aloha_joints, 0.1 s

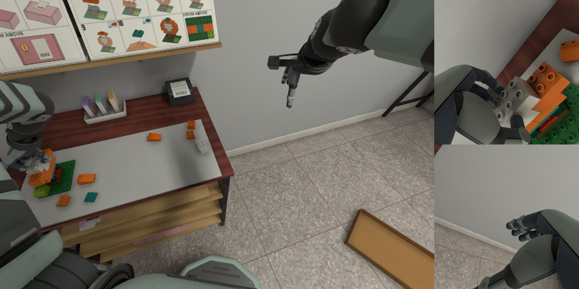R joints 153 14 41 95 46 -22 -11, 550 -116 1103, 0 0 -100, 100 0 0, 81, tips 13 -10 103, 18 89 104, 3 90 105, -11 90 102. L joints 142 35 -20 92 53 -20 50, 347 609 901, -2 -2 -100, 44 -90 0, 17, tips 15 -19 91, 15 -58 92, 5 -38 52, -8 -37 47. Torso joints 672. Base. Camera 128 11 1398, 60 8 -79, 14 -99 0
[2.473, 0.604, -0.343, 1.604, 0.918, -0.349, 0.865, 0.21, 0.015, -0.019, 0.091, 0.015, -0.058, 0.092, 0.005, -0.038, 0.052, -0.008, -0.037, 0.047, 2.676, 0.243, 0.722, 1.665, 0.810, -0.381, -0.195, 1.00, 0.013, -0.010, 0.103, 0.018, 0.089, 0.104, 0.003, 0.090, 0.105, -0.011, 0.090, 0.102, 0.672, 0.000, 0.000, 0.000]

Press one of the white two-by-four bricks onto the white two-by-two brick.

[2.477, 0.605, -0.346, 1.605, 0.917, -0.348, 0.864, 0.22, 0.015, -0.018, 0.091, 0.015, -0.059, 0.092, 0.005, -0.038, 0.053, -0.008, -0.037, 0.046, 2.679, 0.243, 0.723, 1.666, 0.811, -0.382, -0.194, 1.00, 0.013, -0.010, 0.103, 0.018, 0.089, 0.104, 0.003, 0.090, 0.105, -0.011, 0.090, 0.102, 0.672, 0.000, 0.000, 0.000]
